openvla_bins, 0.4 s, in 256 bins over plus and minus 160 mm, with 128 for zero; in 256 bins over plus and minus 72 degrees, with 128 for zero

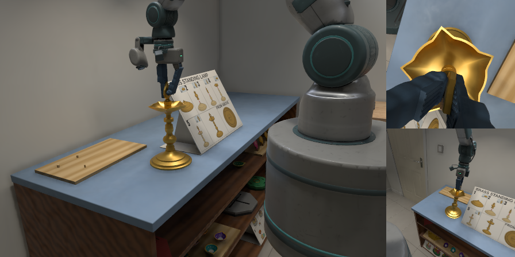R -89 -116 1031, 3 96 29, -91 -10 40, 6. Base. Camera 439, -3 -95 -30

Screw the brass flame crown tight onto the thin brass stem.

130 128 129 129 212 154 0 128 128 128
